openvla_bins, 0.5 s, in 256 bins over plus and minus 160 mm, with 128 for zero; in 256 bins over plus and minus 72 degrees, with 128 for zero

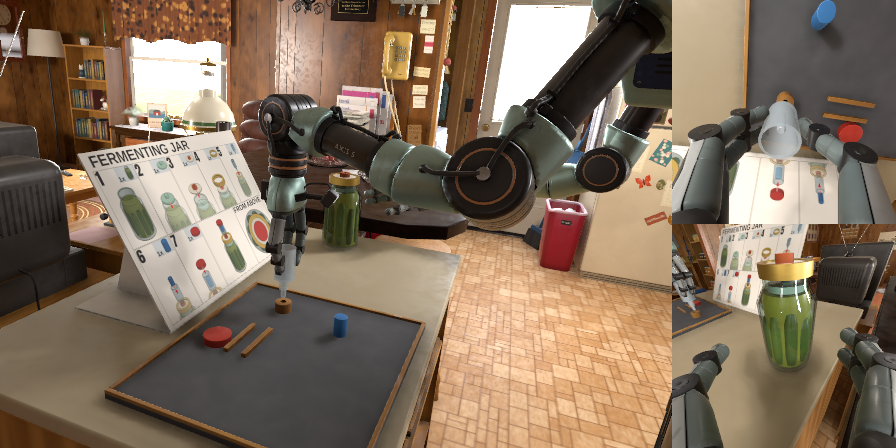R 109 -50 1135, -94 25 -22, -30 -31 90, 115, tips 0 -67 145, 12 65 147, -12 65 147. L -86 61 768, -7 95 31, -27 28 -92, 28, tips 0 22 145, 12 -23 146, -12 -23 146. Base. Camera 399, 6 -95 -31

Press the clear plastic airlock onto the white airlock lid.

128 128 128 128 128 128 233 128 128 128 128 128 128 128 128 128 135 72 178 131 87 115 24 128 128 127 128 130 127 128 130 127 128 128 128
